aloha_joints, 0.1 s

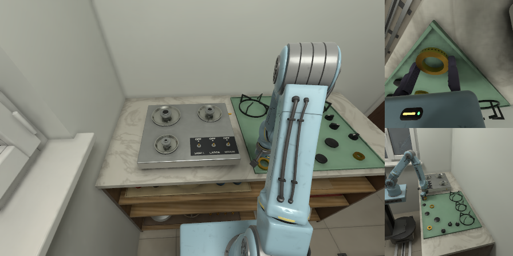R joints 10 36 -13 129 20 21 -20, 425 -138 881, -1 0 -100, 50 87 0, 58. Torso joints 555. Base. Camera 20 180 1542, 68 -4 -73, -5 -100 0
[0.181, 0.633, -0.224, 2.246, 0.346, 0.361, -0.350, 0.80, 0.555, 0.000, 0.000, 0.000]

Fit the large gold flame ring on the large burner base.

[0.171, 0.618, -0.237, 2.247, 0.334, 0.379, -0.348, 0.67, 0.555, 0.000, 0.000, 0.000]
